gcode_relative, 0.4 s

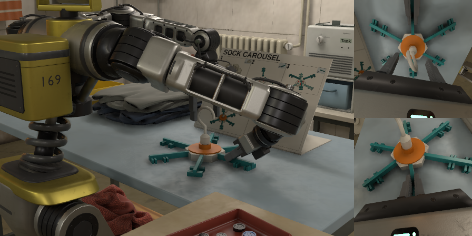R 416 -181 821, -4 77 -64, 100 5 0, 9. L 412 -88 925, 0 0 -100, -98 20 0, 70. Base. Camera -566 -936 1269, 69 68 -26, 70 -71 0

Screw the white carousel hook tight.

T1 G91 G1 X0.0 Y0.0 Z0.0 A0.0 B0.0 C0.0 S0.0
T2 G91 G1 X0.3 Y0.1 Z-0.1 A0.0 B0.1 C49.1 S70.1
